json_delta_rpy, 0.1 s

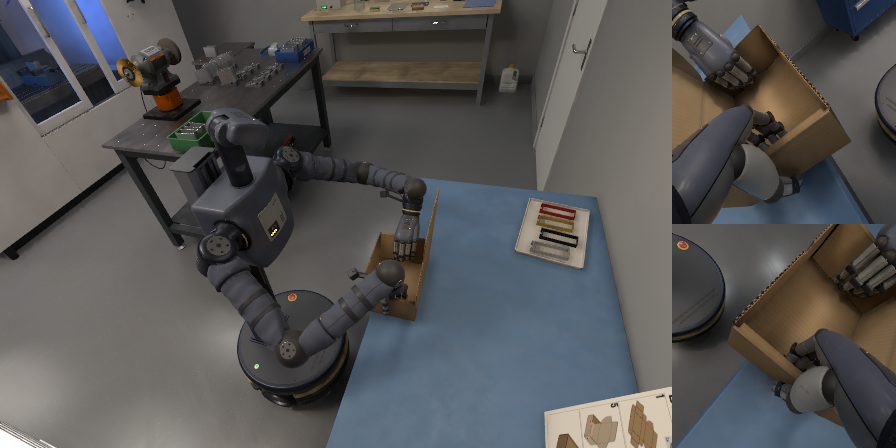R 520 -122 847, 1 -33 -94, -11 94 -33, 5, tips 17 42 123, 21 62 125, 4 61 124, -13 58 121, -28 60 110. L 513 127 848, 0 0 -100, 5 100 0, 48, tips 15 -20 124, 21 -82 125, 4 -82 126, -12 -78 122, -28 -79 109. Base. Camera 691 -714 1783, -33 66 -67, 93 34 -12

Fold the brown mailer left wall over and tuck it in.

{"right": {"grip": 0.00}, "left": {"position": {"x": -0.3, "y": 2.6, "z": 0.3}, "grip": 0.41, "index": {"index_x": 0.0, "index_y": 1.2, "index_z": 0.0}}}
